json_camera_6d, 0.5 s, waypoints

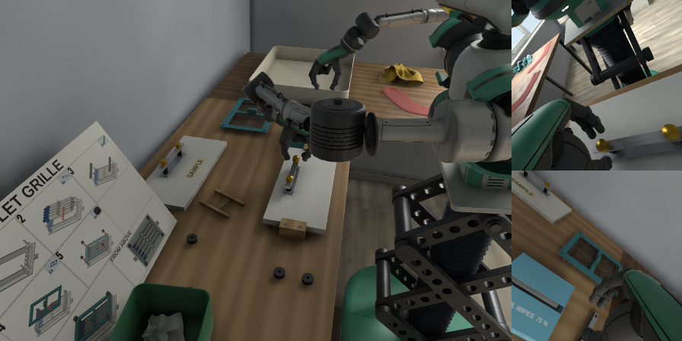R 230 -283 1248, 0 81 58, -97 -15 21, 34, tips 14 23 124, 24 71 126, 7 72 126, -10 40 66, -21 39 60. L 112 -42 1036, 0 82 57, -100 4 -7, 32, tips 15 -23 124, 24 -70 126, 6 -70 125, -10 -40 66, -22 -39 59. Camera 638, 0 -82 -57
{"right": {"position": [0.230, -0.283, 1.248], "rotation": [-0.255, 0.560, -0.788, -0.967, -0.150, 0.206], "gripper": 0.034, "thumb": [0.014, 0.023, 0.124], "index": [0.024, 0.071, 0.126], "middle": [0.007, 0.072, 0.126], "ring": [-0.010, 0.040, 0.066], "little": [-0.021, 0.039, 0.060]}, "left": {"position": [0.112, -0.042, 1.036], "rotation": [0.080, 0.573, -0.816, -0.997, 0.044, -0.068], "gripper": 0.032, "thumb": [0.015, -0.023, 0.124], "index": [0.024, -0.070, 0.126], "middle": [0.006, -0.070, 0.125], "ring": [-0.010, -0.040, 0.066], "little": [-0.022, -0.039, 0.059]}}

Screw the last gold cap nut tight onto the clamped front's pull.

{"right": {"position": [0.230, -0.283, 1.248], "rotation": [-0.255, 0.560, -0.788, -0.967, -0.150, 0.206], "gripper": 0.034, "thumb": [0.015, 0.022, 0.124], "index": [0.024, 0.071, 0.126], "middle": [0.007, 0.072, 0.126], "ring": [-0.010, 0.040, 0.066], "little": [-0.021, 0.039, 0.060]}, "left": {"position": [0.111, -0.041, 1.035], "rotation": [0.922, 0.220, -0.317, -0.386, 0.530, -0.755], "gripper": 0.032, "thumb": [0.015, -0.023, 0.124], "index": [0.024, -0.070, 0.126], "middle": [0.006, -0.070, 0.125], "ring": [-0.010, -0.041, 0.066], "little": [-0.022, -0.040, 0.059]}}
